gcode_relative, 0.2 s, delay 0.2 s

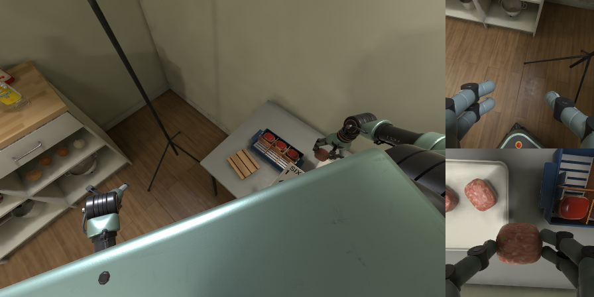R 282 -595 143, 1 1 -100, 83 56 1, 50, tips 0 -35 145, 12 31 147, -12 33 146. L 401 322 170, 40 29 -87, 58 -82 -1, 59, tips 0 39 145, 12 -37 147, -12 -38 147. Base. Camera 114 -34 877, 43 -15 -89, -35 -94 -1

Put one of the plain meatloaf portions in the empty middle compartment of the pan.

T1 G91 G1 X-0.2 Y1.6 Z1.2 A-0.2 B0.0 C0.0 S35.5
T2 G91 G1 X0.1 Y1.7 Z-0.6 A-0.1 B0.0 C0.0 S59.5
M100 (base) -9.9 24.5 4.4
